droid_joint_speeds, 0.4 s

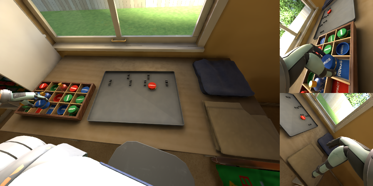R joints 87 147 -61 137 149 -66 9, 297 -363 342, -1 0 -100, 92 39 -1, 81, tips 13 -10 103, 18 89 104, 3 90 105. L joints -40 65 47 77 144 -92 -52, 205 660 98, 0 0 -100, -84 54 0, 29, tips 12 -10 104, 13 -66 106, 5 -37 53. Torso joints 201. Camera 155 27 549, 51 22 -83, 32 -95 -6

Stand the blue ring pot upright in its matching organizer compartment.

[0.00, 0.00, 0.00, 0.00, 0.00, 0.00, 0.00, 0.00, 0.000, 0.000, 0.000, 0.000, 0.000, 0.000, 0.000, 0.000, 0.000, 0.05, -0.02, -0.05, -0.02, -0.03, 0.01, -0.03, 0.83, 0.003, 0.000, 0.000, 0.000, 0.000, 0.000, 0.000, 0.000, 0.000, 0.000]
